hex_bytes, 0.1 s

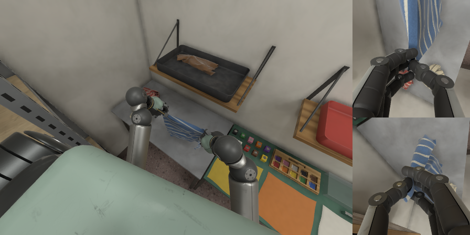R 145 544 268, -1 83 55, -81 32 -49, 0, tips 0 -6 145, 23 -6 143, 0 9 149, -23 -5 144. L -76 541 428, 30 86 40, -60 50 -62, 0, tips 0 6 145, 23 1 144, 0 -12 148, -23 0 145. Base. Head 23 54. Camera 829, 0 81 58, 100 0 0

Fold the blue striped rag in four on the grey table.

800800800800800800FFF800800800800800800800800800800800800800800800800800800FFF800800800800800800800800800800800800800800800800800
